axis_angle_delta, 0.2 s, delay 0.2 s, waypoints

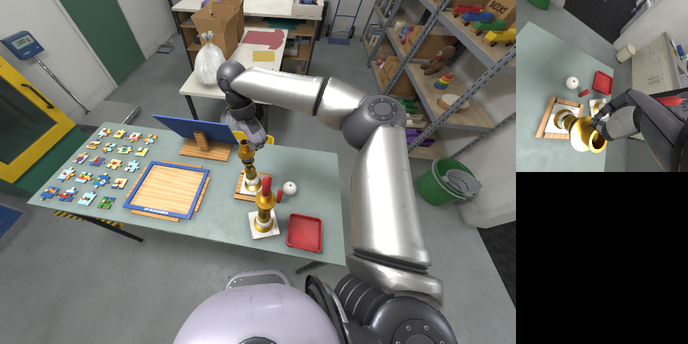R 489 -26 267, 20 19 -96, -71 -64 -28, 0, tips 16 35 101, 14 44 102, 6 38 53, -8 36 47. Base. Head -5 57. Camera 122 -8 680, 55 -5 -84, -9 -100 0

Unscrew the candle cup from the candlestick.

position: 0.0 0.1 0.0; rotation: -0.07 -0.02 1.00 4.1; gripper: 1.0; thumb: -0.5 -1.4 0.4; index: -0.2 0.8 0.3; middle: -0.1 -0.1 0.9; ring: 0.0 -0.2 0.9
base: 0.1 0.0 0.1
head: 0.1 -0.2
